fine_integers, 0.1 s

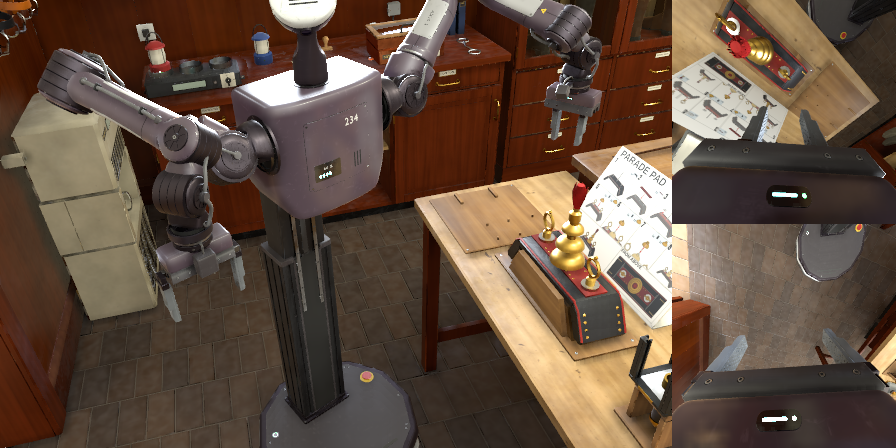R 284 -394 408, 0 0 -100, 0 100 0, 110. L 316 533 398, 0 0 -100, -98 -21 0, 46. Base. Camera 1049 -622 1061, -69 45 -57, 59 81 -7
28397,-39365,40790,6,-31396,-14,11000,31630,53312,39758,24370,-19758,38,4610,0,0,0

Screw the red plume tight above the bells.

28386,-39367,40783,7,-31406,-21,11000,31287,53585,39813,24557,-19531,54,4610,-3,6,-1
